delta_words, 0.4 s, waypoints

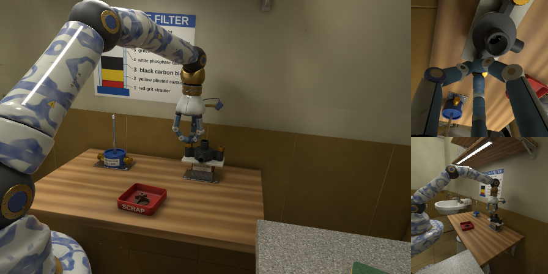R -31 295 833, 0 100 -1, -28 -1 -96, 10, tips 0 -16 147, 11 -10 141, -7 3 139. Base. Camera 414, 2 32 95, 100 -7 0

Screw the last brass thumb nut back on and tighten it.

R left 3 up 6 near 1 tipnear 1 open 25t500492500i512524505m483511508 B500500500
